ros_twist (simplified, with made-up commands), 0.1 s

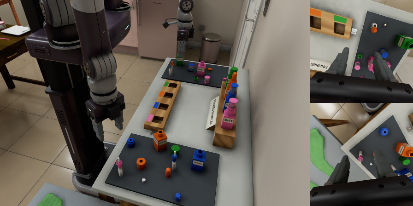R 262 -364 162, -1 0 -100, 49 87 -1, 57. L 368 225 162, 0 -1 -100, -5 100 -1, 57. Base. Camera 524 -780 646, -22 75 -62, 96 29 1

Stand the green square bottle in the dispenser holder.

right_twist: {linear: {x: 0.173, y: 0.166, z: -0.083}, angular: {x: 0.00, y: 0.01, z: -0.48}}
right_gripper: {position: 0.057}
left_twist: {linear: {x: -0.046, y: 0.252, z: -0.079}, angular: {x: 0.00, y: 0.04, z: 0.12}}
left_gripper: {position: 0.057}
cmd_vel: {linear: {x: 0.000, y: 0.000}, angular: {z: 0.00}}
